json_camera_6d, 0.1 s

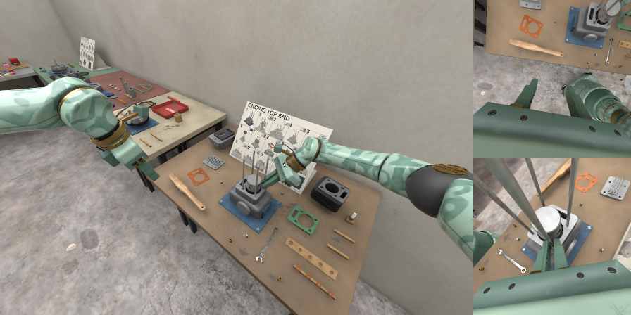R 107 97 658, -67 58 46, -8 -67 73, 9. L -238 33 475, 18 60 78, 72 46 -52, 55. Base. Head 0 41. Camera 640, 0 -75 -66
{"right": {"position": [0.107, 0.097, 0.658], "rotation": [-0.740, -0.456, -0.494, -0.076, -0.674, 0.735], "gripper": 0.009}, "left": {"position": [-0.238, 0.033, 0.475], "rotation": [0.674, -0.654, 0.344, 0.716, 0.463, -0.523], "gripper": 0.055}, "base": [0.000, 0.000, 0.000], "head": [0.001, 0.722]}

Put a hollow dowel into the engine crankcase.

{"right": {"position": [0.107, 0.099, 0.660], "rotation": [-0.742, -0.454, -0.493, -0.075, -0.675, 0.734], "gripper": 0.000}, "left": {"position": [-0.238, 0.033, 0.475], "rotation": [0.674, -0.654, 0.344, 0.716, 0.463, -0.523], "gripper": 0.055}, "base": [0.000, 0.000, 0.000], "head": [0.001, 0.722]}
